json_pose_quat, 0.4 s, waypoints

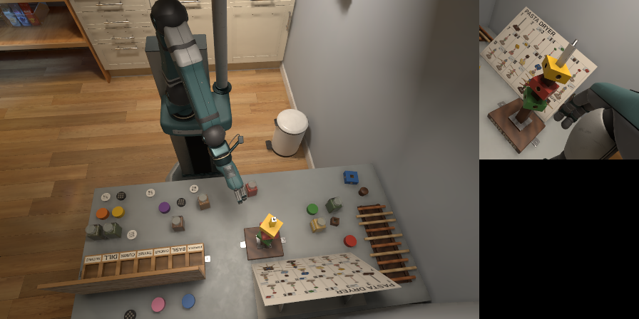R 461 194 244, 7 16 -98, 97 23 10, 57, tips 15 11 125, 21 84 126, 4 83 126. Base. Camera 841 129 1115, -50 8 -86, 11 99 3
{"arm": {"position": [0.461, 0.194, 0.244], "rotation": [0.024, -0.613, -0.785, -0.085], "gripper": 0.057, "thumb": [0.015, 0.011, 0.125], "index": [0.021, 0.084, 0.126], "middle": [0.004, 0.083, 0.126]}, "base": [0.000, 0.000, 0.000]}

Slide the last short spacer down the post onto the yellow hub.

{"arm": {"position": [0.481, 0.295, 0.213], "rotation": [0.000, -0.510, -0.858, -0.064], "gripper": 0.048, "thumb": [0.016, 0.016, 0.124], "index": [0.021, 0.077, 0.125], "middle": [0.004, 0.076, 0.125]}}
